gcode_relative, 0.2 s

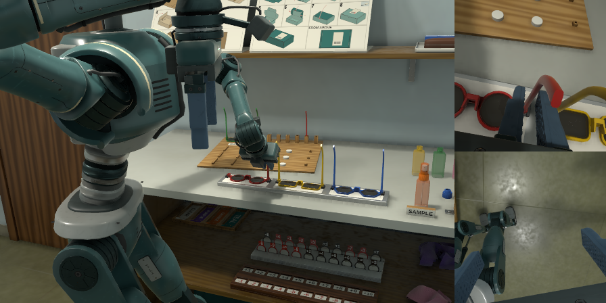R 252 -386 1199, 0 0 -100, -2 -100 0, 110. L 362 354 871, 26 67 -69, 93 -36 0, 14. Base. Camera 318 -1005 1365, -6 95 -31, 100 4 -5

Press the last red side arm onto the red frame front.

T2 G91 G1 X-1.3 Y-2.6 Z2.9
